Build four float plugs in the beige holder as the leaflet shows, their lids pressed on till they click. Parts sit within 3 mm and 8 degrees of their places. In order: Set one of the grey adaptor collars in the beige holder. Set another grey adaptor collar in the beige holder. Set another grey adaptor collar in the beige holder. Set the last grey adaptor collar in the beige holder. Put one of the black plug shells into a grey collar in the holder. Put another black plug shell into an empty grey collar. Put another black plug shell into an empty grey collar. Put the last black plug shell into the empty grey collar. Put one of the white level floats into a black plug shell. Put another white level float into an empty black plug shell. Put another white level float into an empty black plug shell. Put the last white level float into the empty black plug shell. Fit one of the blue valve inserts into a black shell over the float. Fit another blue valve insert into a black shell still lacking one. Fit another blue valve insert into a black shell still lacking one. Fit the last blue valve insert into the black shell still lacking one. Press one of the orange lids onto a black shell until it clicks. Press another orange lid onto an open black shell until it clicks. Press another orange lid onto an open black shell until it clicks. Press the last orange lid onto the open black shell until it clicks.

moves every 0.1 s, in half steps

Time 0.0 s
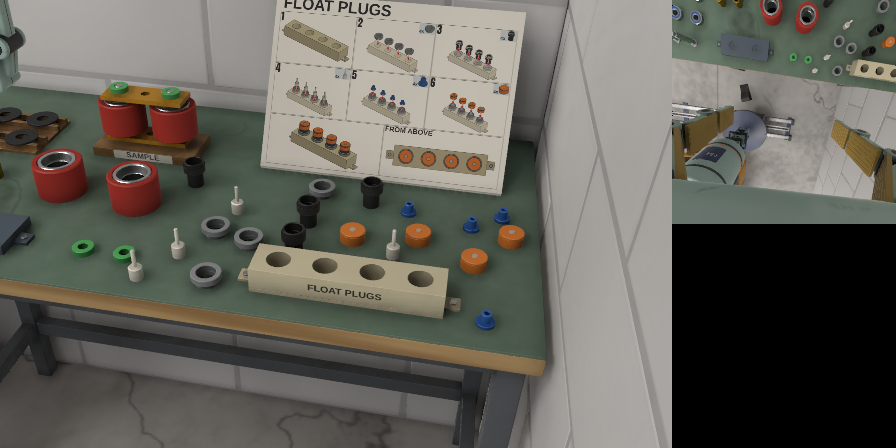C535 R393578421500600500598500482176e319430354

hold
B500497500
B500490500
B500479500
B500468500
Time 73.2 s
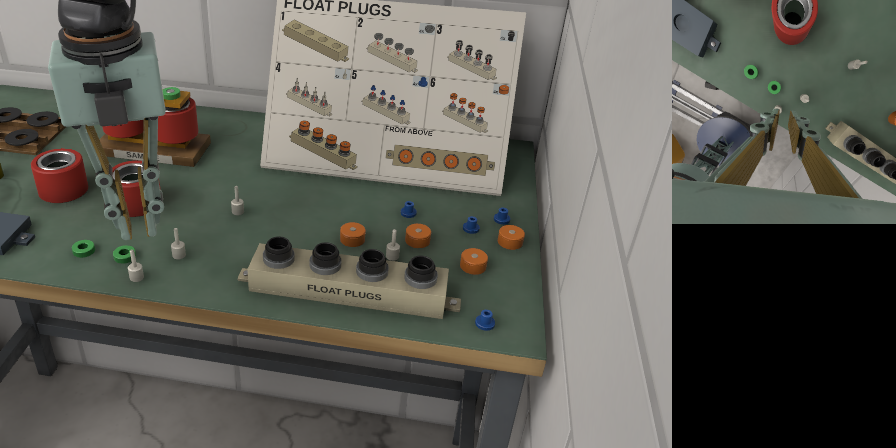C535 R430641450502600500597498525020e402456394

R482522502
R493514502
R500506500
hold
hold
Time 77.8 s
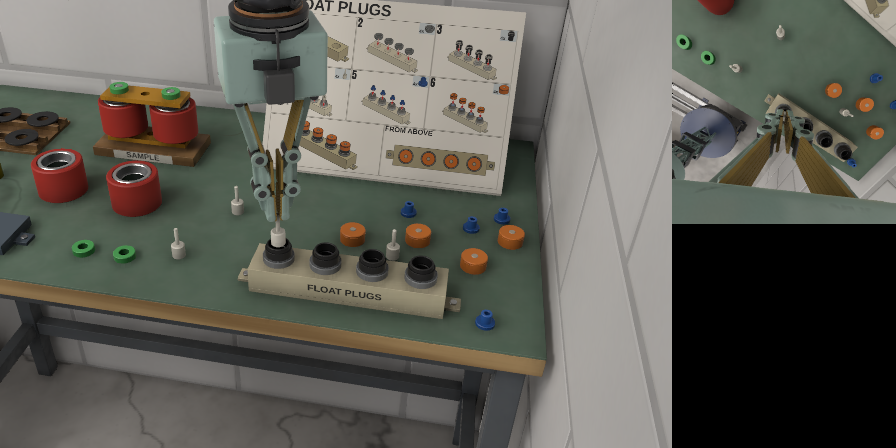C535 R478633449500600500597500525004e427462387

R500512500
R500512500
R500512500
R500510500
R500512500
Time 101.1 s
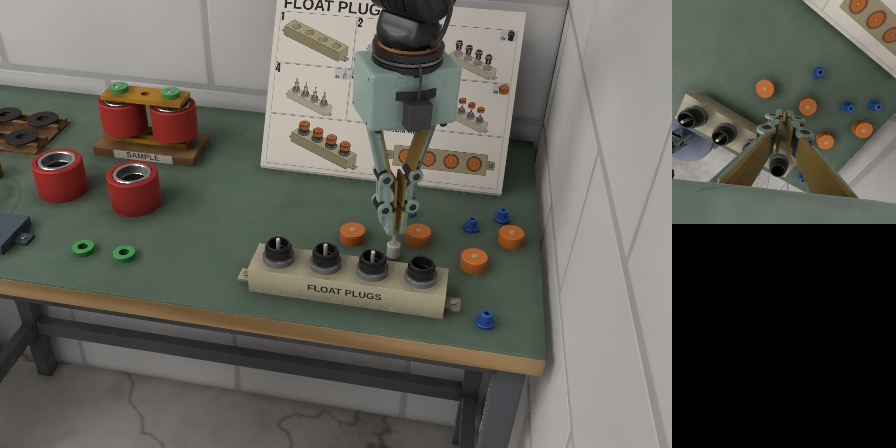C535 R520648464500600500597500525004e454491398

R506448479
R510442463
R512442456
R514448450
R517454447
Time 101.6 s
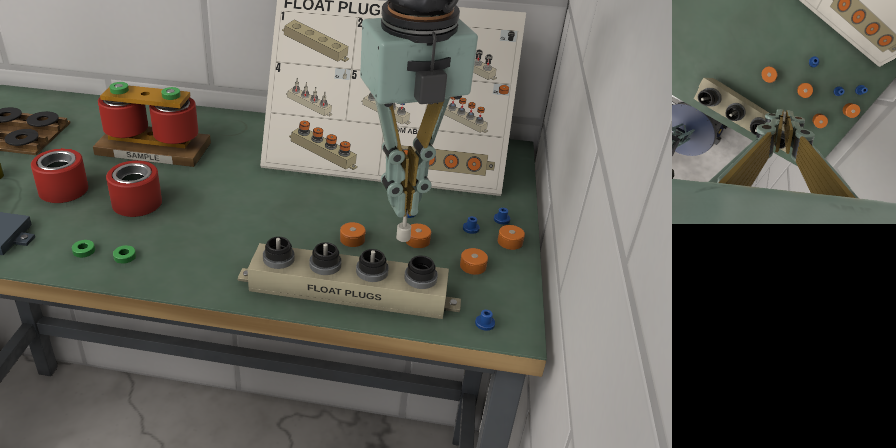C535 R522634455500600501597499525004e451481388

R520462441
R520470439
R517490444
R512512461
R506524479
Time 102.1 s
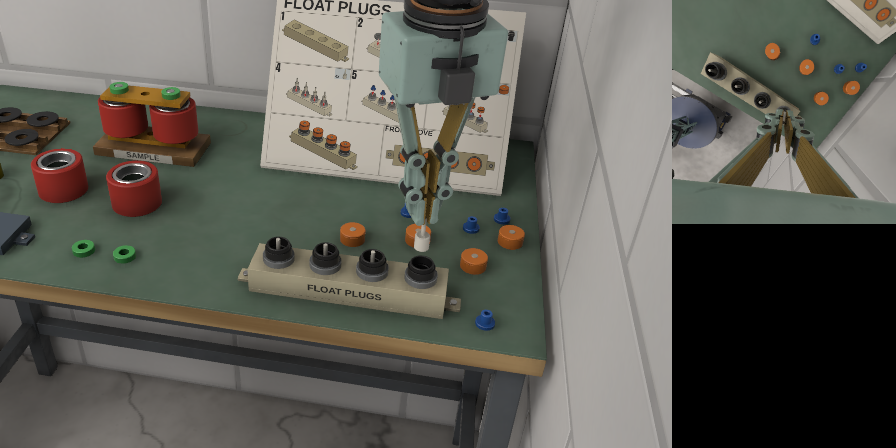C535 R526628441500600501597500525004e453475379

R501522493
R500508500
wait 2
R500500500
hold
R500502500
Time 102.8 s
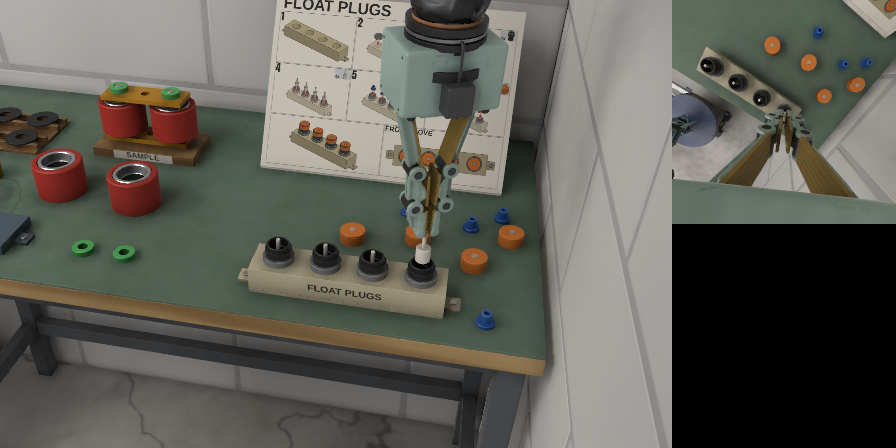C535 R527631440500600500597500525004e454476380

R501504501
R501508501
R501510501
R500510500
R500510500
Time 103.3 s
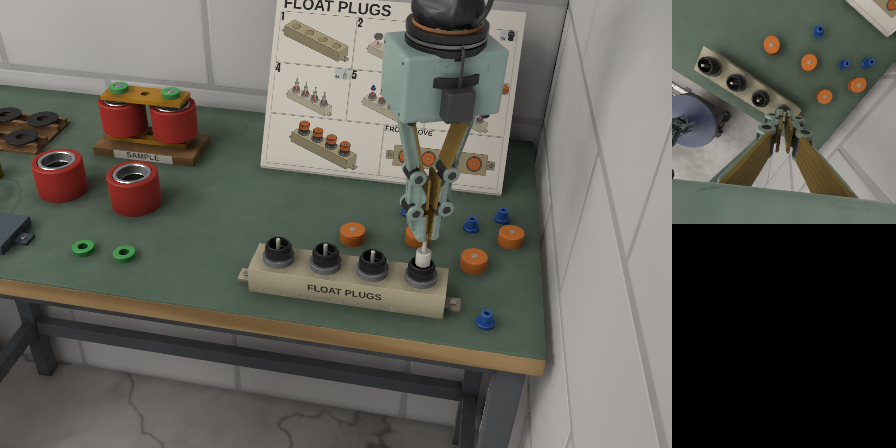C535 R527633440500600500597500525004e454477381

R500512500
R500512500
R500512500
R500510500
R500510500
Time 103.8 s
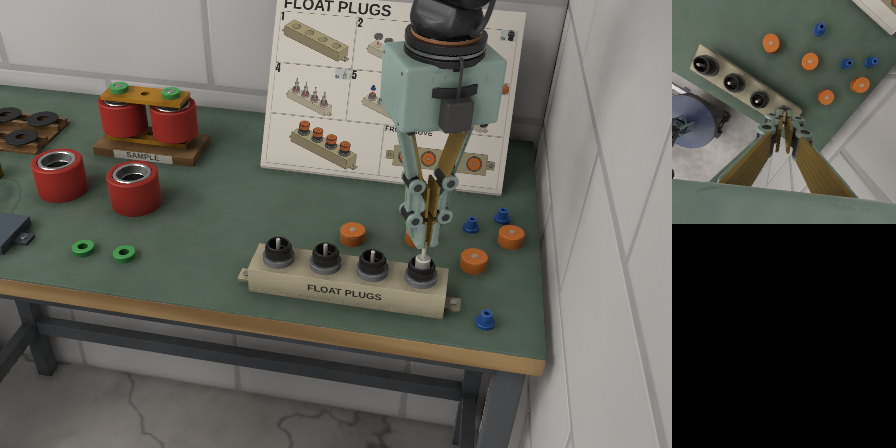C535 R527636440500600500597500525004e455479381

R500510500
R500512500
R500512500
R500510500
R500510500
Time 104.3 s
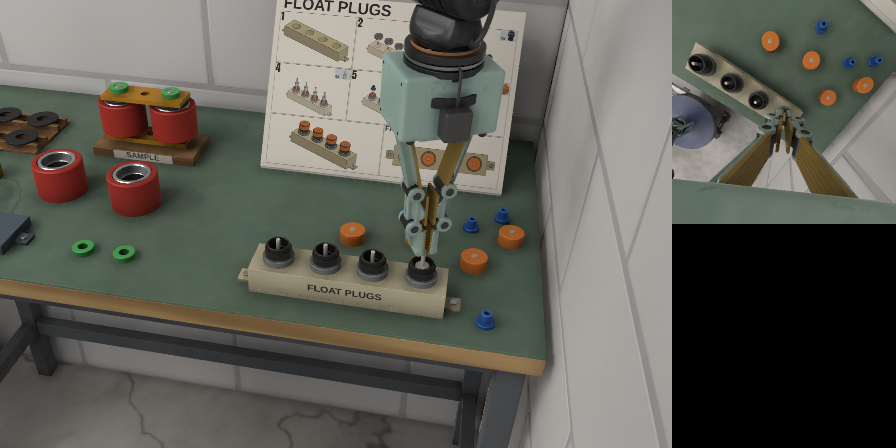C535 R527639440500600500597500525004e456480382

R500510500
R500510500
R500510500
R500512500
R500510500
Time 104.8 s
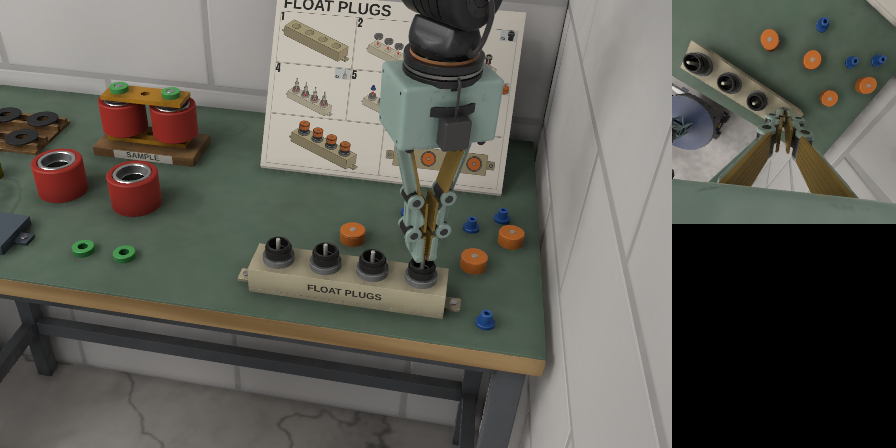C535 R527642440500600500597500525004e457482383

R499506499
R499504499500500500510
R500502500500500500509
hold
hold
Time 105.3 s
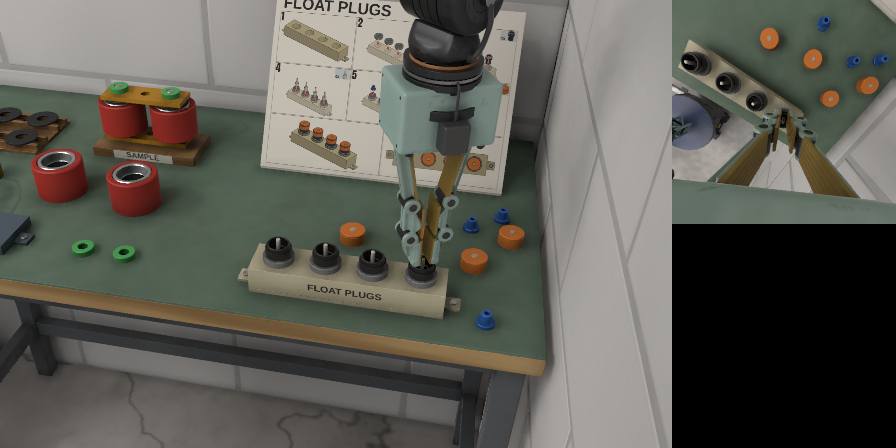C535 R527643440500600500597500525015e457482383

hold
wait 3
R501486499
R507472496500500500514
R527468487
R549478477
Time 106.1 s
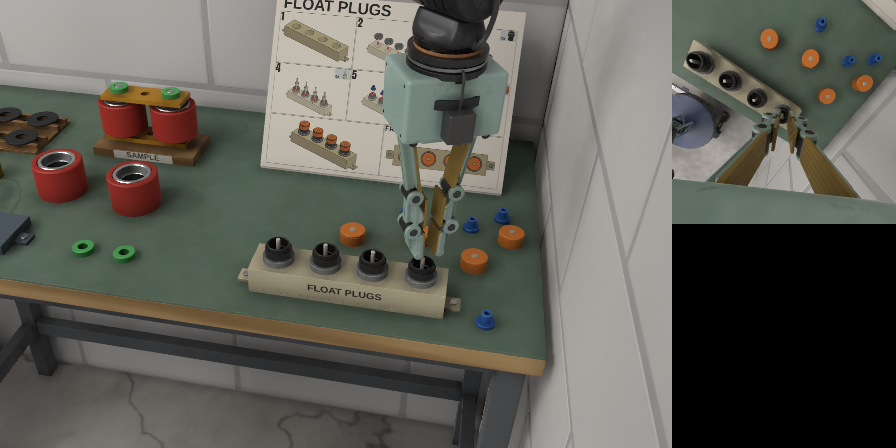C535 R528639439500600500597500525015e457480381

R563494469
R564508464
R563522469
R557530472
R542534479
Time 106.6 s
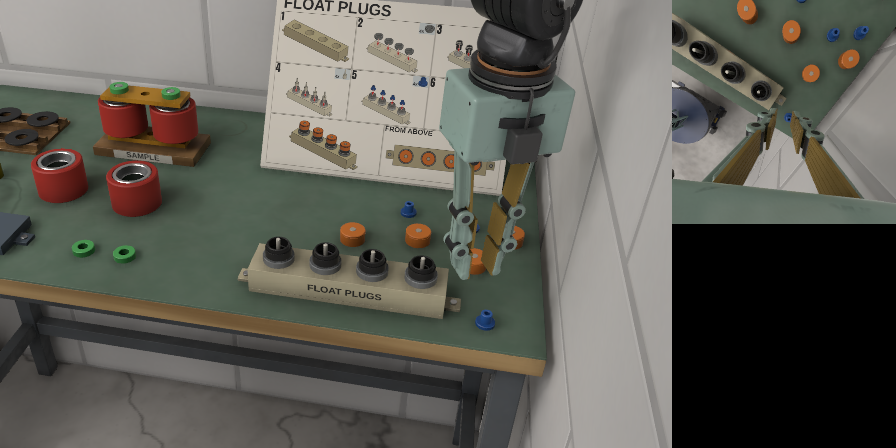C535 R543640431499600500597501525029e467487377

R527534487
R510526495
R501514499
hold
hold
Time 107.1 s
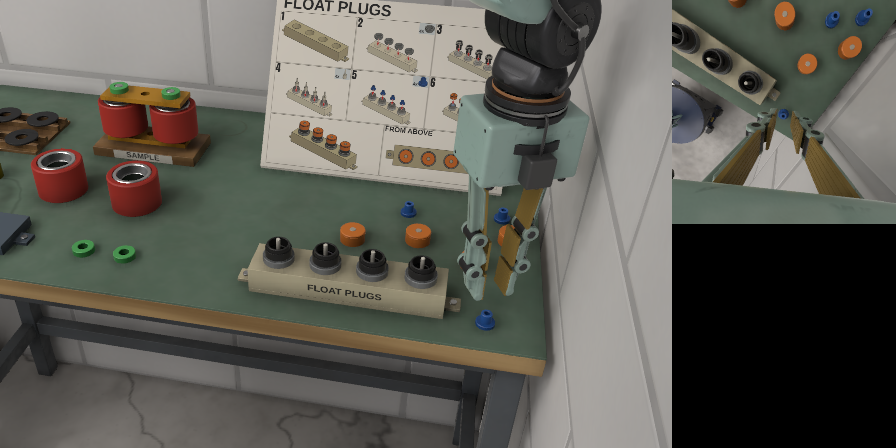C535 R548647429499600500597501525029e470491377

R500500500501500499500
hold
hold
R500512500
R500524500
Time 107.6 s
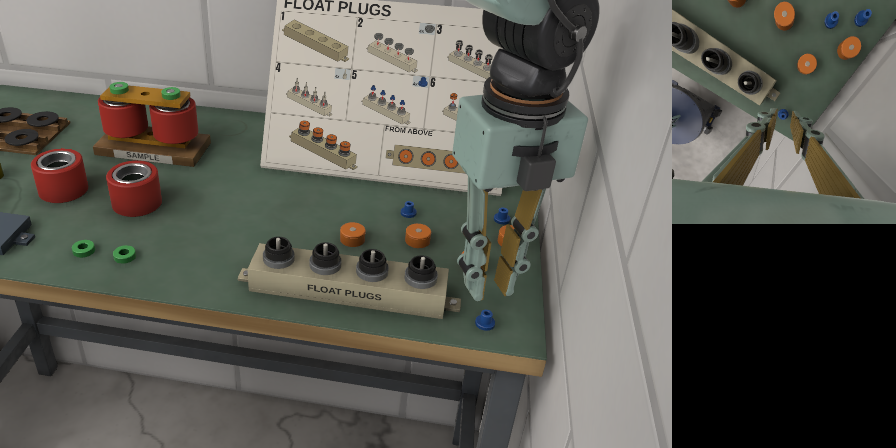C535 R548647429500600500597500525029e470491377

R500532500
R500530500
R501528501
R501528501
R500520500
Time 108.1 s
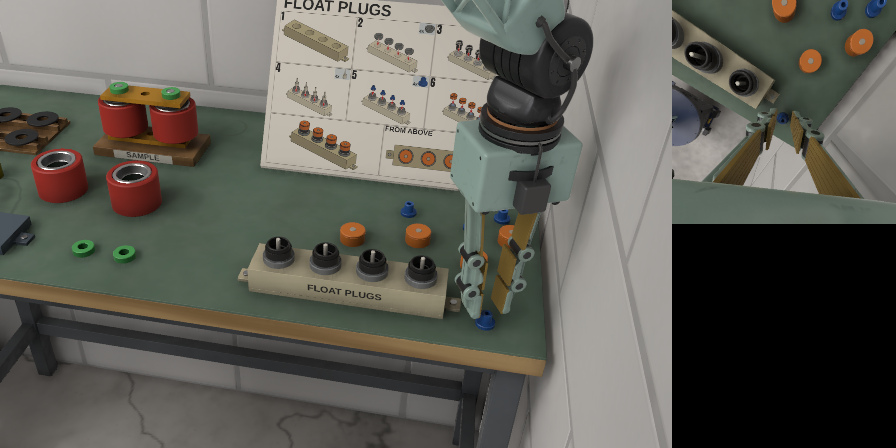C535 R548654429500600500597500525029e473495378

R499510499
R500502500
hold
hold
R500500500500500500479
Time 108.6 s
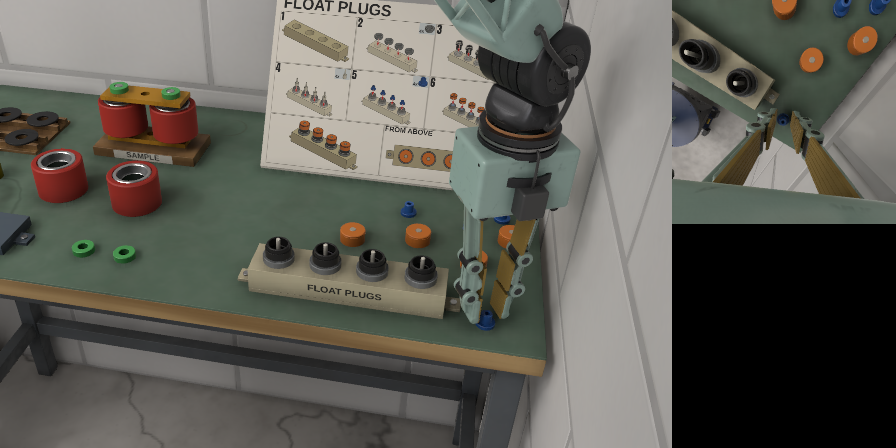C535 R548657429500600500597500525029e473496378

hold
hold
hold
hold
hold
R499494501
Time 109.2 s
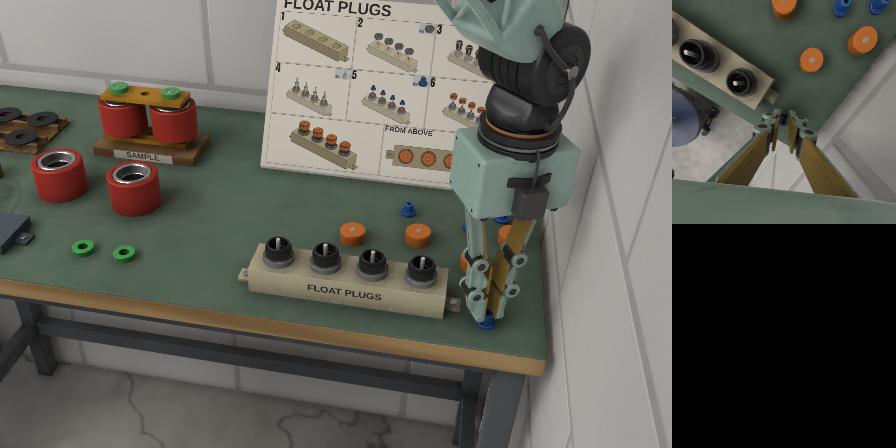C535 R548657429500600500597500525014e473496378

R499480501
R494462503
R486444506
R476438511
R468440516
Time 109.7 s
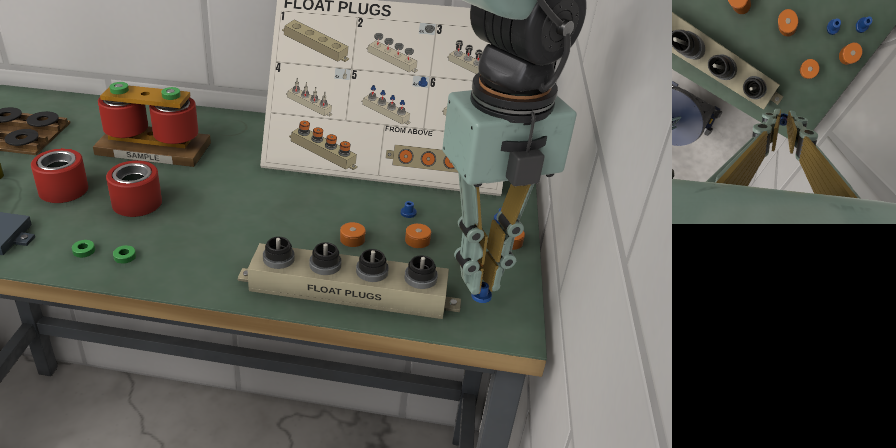C535 R545644430501600501597499525014e468489377

R458450521
R453456524
R447462527
R443472528
R447484527
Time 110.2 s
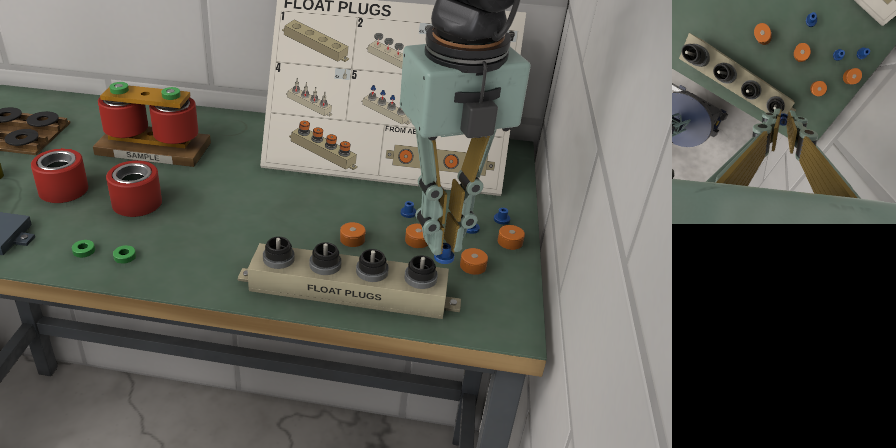C535 R533635437501600500597499525014e458479379

R458496521
R473510513
R489514506
hold
R500504500
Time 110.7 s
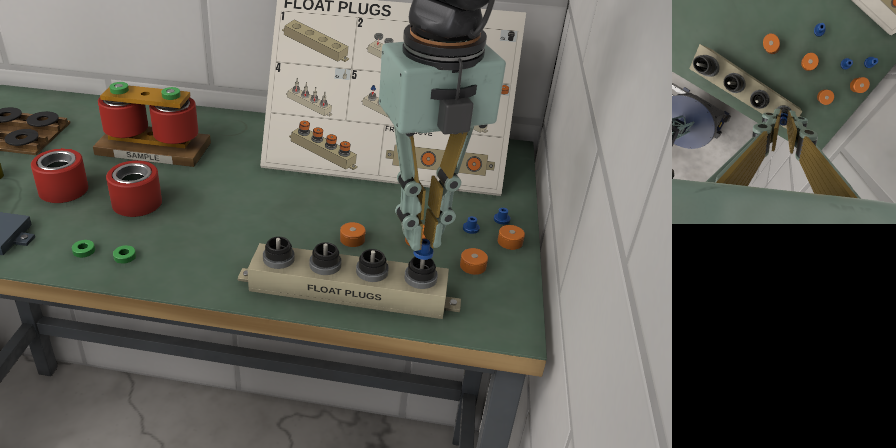C535 R527636440500600500597500525014e455478381

hold
hold
hold
R501502501
R501504501497500500500
R501508501
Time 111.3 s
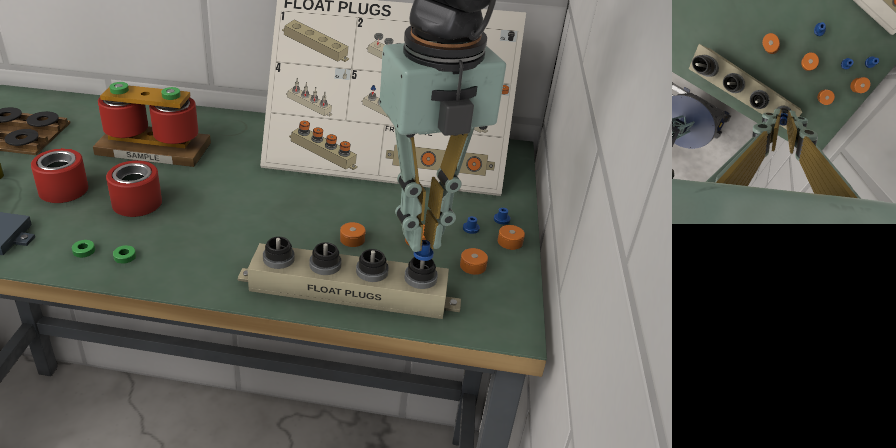C535 R527637440500600499597500525014e455479382

R500508500
R500510500
R500510500
R500510500
R500508500
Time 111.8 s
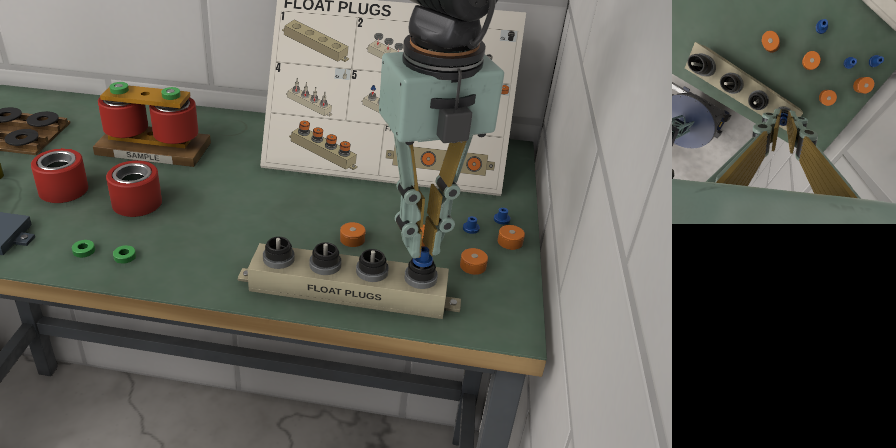C535 R527639440500600499597500525014e456480383

R500508500
R500510500
R500510500
R500510500
R500510500
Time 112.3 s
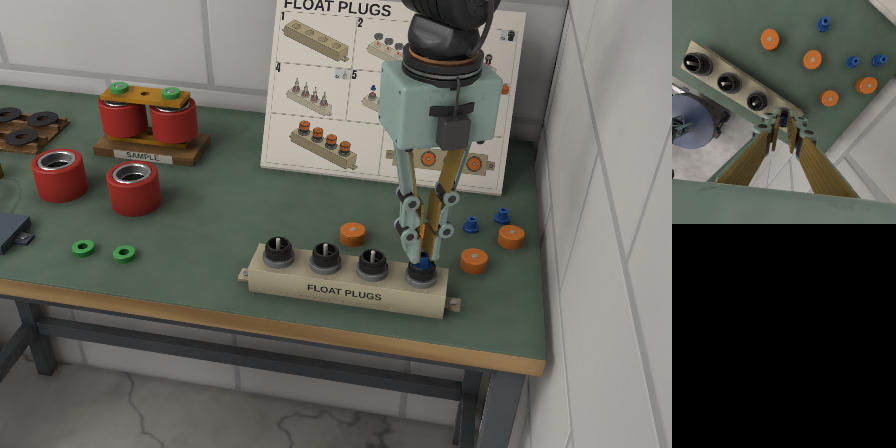C535 R527642440500600499597500525014e457482383

R500508500
R500504500500500500510
hold
hold
hold
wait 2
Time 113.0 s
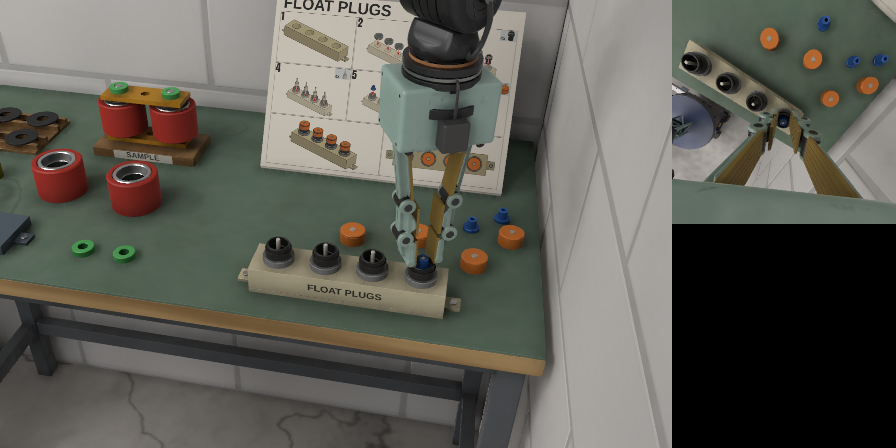C535 R527643440500600499597500525024e457482383

R503486503503506500500
R509472508506512500505
R523468528507520501500
R541476553507528501500
R554488571507534501500
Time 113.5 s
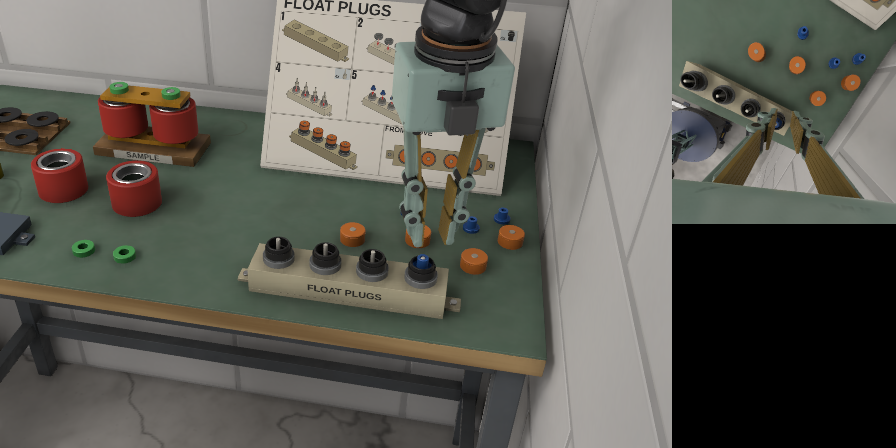C535 R532637446500600503599500511029e458482383

R559494575508534500500
R563500579510534498500
R563504579510534498500
R562506580511534497500
R562510580513534495500
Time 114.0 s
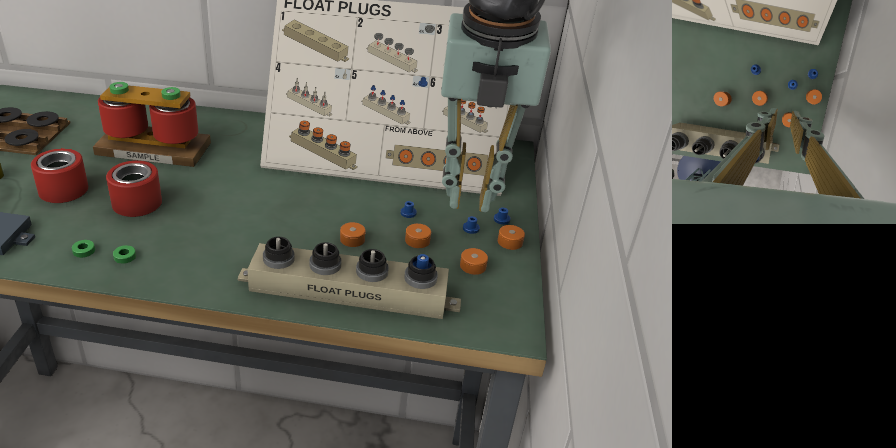C535 R547636465501600509598501481029e466498391

R563514579511534494500
R564518577511534494500
R559524572513534493500
R553526564513534493500
R539528548511530491500
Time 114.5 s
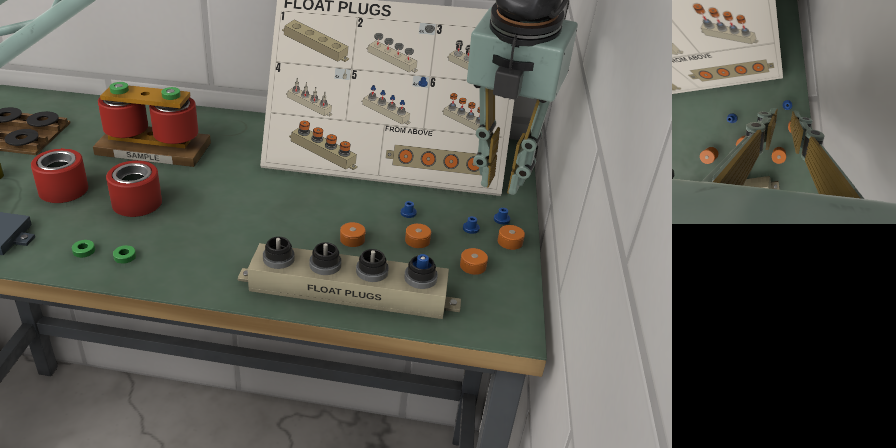C535 R562641484507599514588501452029e472518399

R526530533508524491500
R512522517507514493500
R503514506504506496500
R500508500
hold
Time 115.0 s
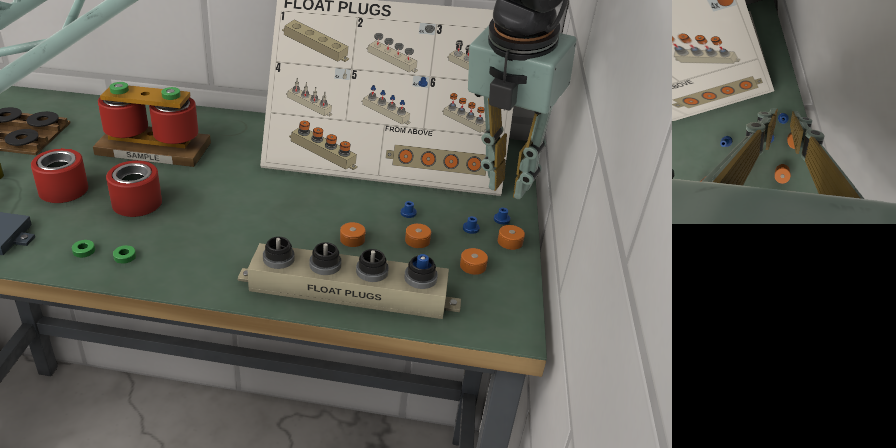C535 R566646488512598517581500442029e472522401

hold
hold
R501512499
R501524499
R500532500
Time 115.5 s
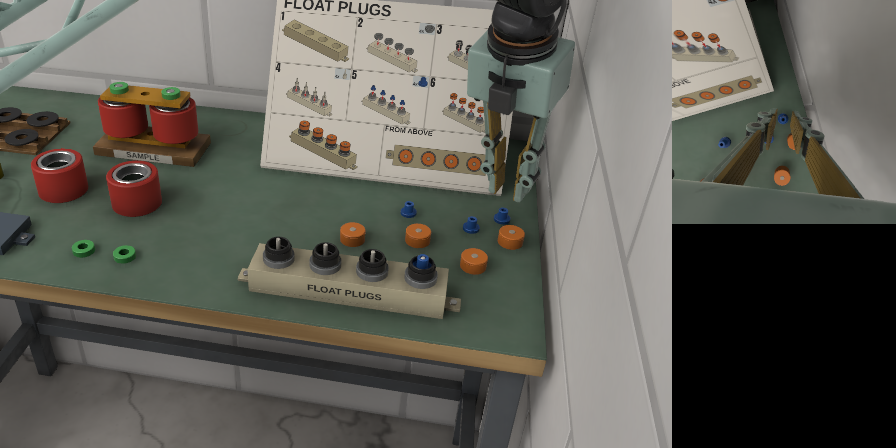C535 R566648488512598517581500442029e473523401

R500530500
R501528501
R501528501
R500520500
R499512499
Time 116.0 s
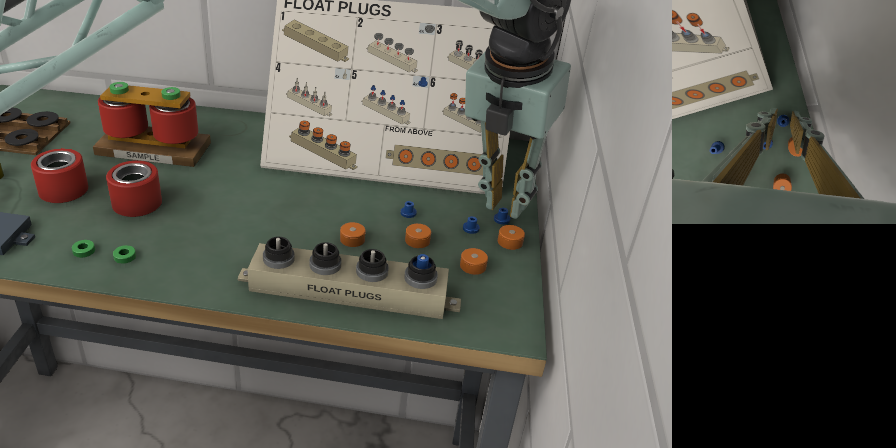C535 R566655488512598517581500442029e474526402

hold
hold
hold
R501500501500500500479
hold
R500500500
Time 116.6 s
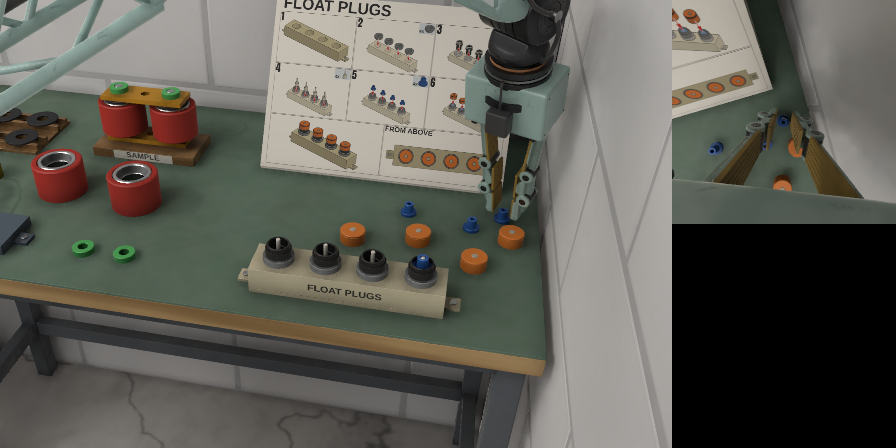C535 R566656488512598517581500442028e474527403

hold
hold
hold
R500498500
R497488497
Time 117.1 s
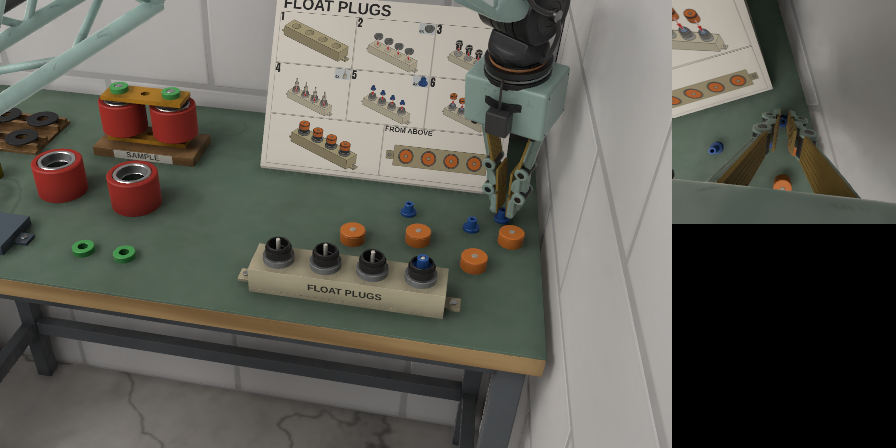C535 R566656488512598517581500442014e474526402

R491476492
R475462479
R458454466
R442452451
R433456442
